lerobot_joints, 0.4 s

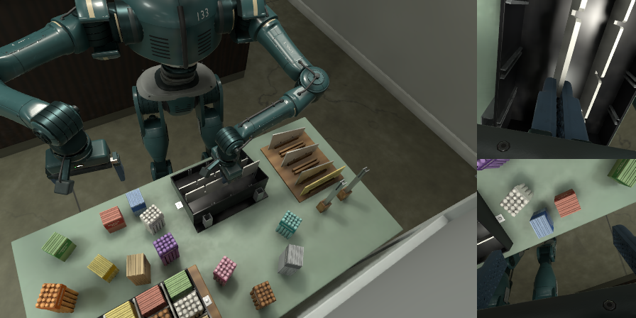R joints 96 56 -82 98 -85 102 -137, 467 -288 324, 0 0 -100, 0 -100 0, 110. L joints 77 23 -96 96 77 -81 -3, 432 53 114, 0 0 -100, -98 -21 0, 3. Torso joints 488. Base. Camera 865 -137 957, -49 26 -83, 32 94 10
{"right_j1.pos": 96.4, "right_j2.pos": 55.6, "right_j3.pos": -82.4, "right_j4.pos": 97.9, "right_j5.pos": -84.5, "right_j6.pos": 102.2, "right_j7.pos": -136.8, "right_grip.pos": 100, "left_j1.pos": 77.2, "left_j2.pos": 23.1, "left_j3.pos": -95.9, "left_j4.pos": 96.0, "left_j5.pos": 77.1, "left_j6.pos": -80.6, "left_j7.pos": -3.3, "left_grip.pos": 3, "t1.pos": 487.9, "forward.pos": 0.0, "left.pos": 0.0, "turn_left.pos": 0.0}

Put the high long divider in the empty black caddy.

{"right_j1.pos": 96.3, "right_j2.pos": 55.7, "right_j3.pos": -82.4, "right_j4.pos": 98.0, "right_j5.pos": -84.6, "right_j6.pos": 102.2, "right_j7.pos": -136.8, "right_grip.pos": 100, "left_j1.pos": 73.6, "left_j2.pos": 21.8, "left_j3.pos": -98.8, "left_j4.pos": 92.4, "left_j5.pos": 73.8, "left_j6.pos": -76.2, "left_j7.pos": -4.2, "left_grip.pos": 0, "t1.pos": 488.5, "forward.pos": -0.1, "left.pos": 0.0, "turn_left.pos": 0.0}
